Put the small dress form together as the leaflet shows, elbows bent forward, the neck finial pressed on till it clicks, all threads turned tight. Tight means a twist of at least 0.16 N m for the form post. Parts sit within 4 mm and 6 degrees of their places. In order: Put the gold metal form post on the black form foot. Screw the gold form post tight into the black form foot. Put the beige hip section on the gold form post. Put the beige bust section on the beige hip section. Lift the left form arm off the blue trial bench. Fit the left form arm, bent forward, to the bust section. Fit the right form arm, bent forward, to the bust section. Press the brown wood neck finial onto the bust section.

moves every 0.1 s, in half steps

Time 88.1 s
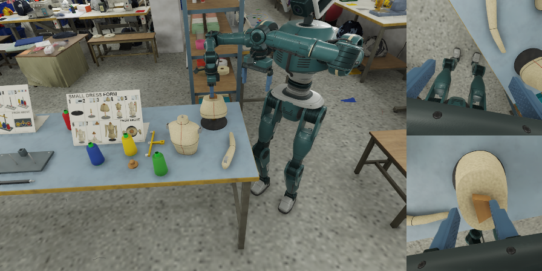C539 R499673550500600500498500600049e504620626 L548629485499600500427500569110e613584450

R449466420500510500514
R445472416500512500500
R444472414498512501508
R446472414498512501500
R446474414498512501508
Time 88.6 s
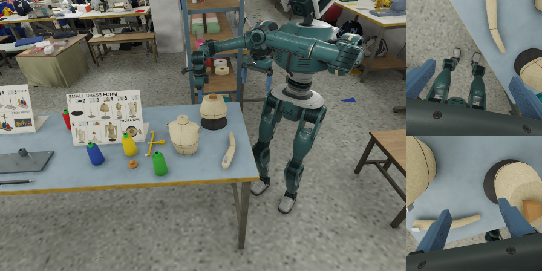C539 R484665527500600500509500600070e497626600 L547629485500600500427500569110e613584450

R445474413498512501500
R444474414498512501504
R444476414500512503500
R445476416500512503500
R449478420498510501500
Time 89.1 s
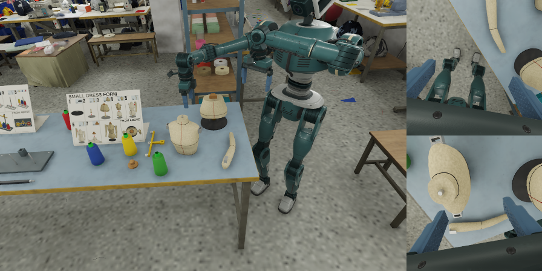C539 R470658504501600500521499598082e497621571 L547629485500600500427500569110e613584450

R452484428498510501500
R467500452500508503500
R485520482
R493522498
R496512501
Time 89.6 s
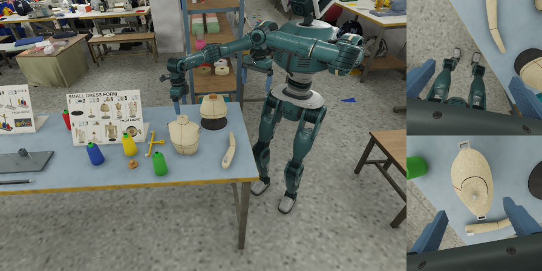C539 R463659493500600501526499597082e502616556 L547629485500600500427500569110e613584450

hold
hold
R500528500500500500491
R500556503500500500487
R500562503
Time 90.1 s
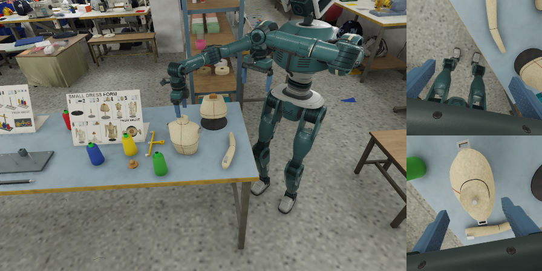C539 R463666493500600501526499597074e502619557 L547629485500600500427500569110e613584450

R500556500
R502546499
R500536500
R500522500
hold
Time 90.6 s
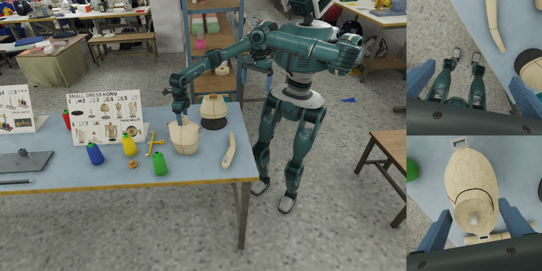C539 R463677493500600501526499597069e503624557 L547629485500600500427500569110e613584450

hold
hold
R498498501500500500460
R498498501500500500460
R500500500500500500460
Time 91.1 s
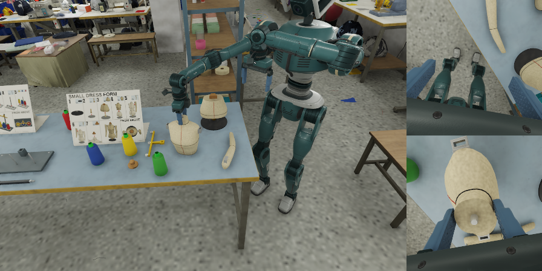C539 R463677494500600501526499597053e503624557 L547629485500600500427500569110e613584450

R500500500500500500460
R499500498500500500490
R499500498500500500490
R502500499500500500490
hold
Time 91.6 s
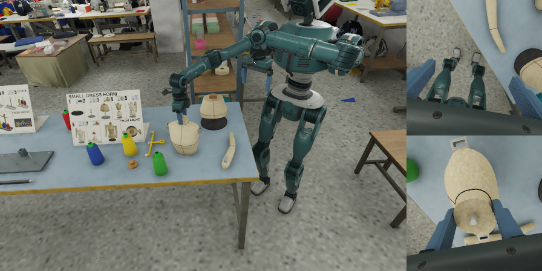C539 R463677493500600501526499597052e503624557 L547629485500600500427500569110e613584450

hold
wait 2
R500488500
R501470502
R509442505498496501500
R523422512498492501500
